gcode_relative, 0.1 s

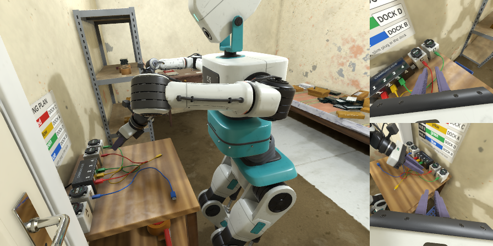R 461 -301 182, 48 52 -70, 74 -68 0, 19. L 539 -108 82, 62 -37 -69, -52 -85 -1, 25. Base. Camera 347 692 511, -13 -90 -41, -98 17 -7

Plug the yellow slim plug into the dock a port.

T2 G91 G1 X-5.6 Y0.9 Z-0.5 A0.1 B0.1 C-4.0 S25.3
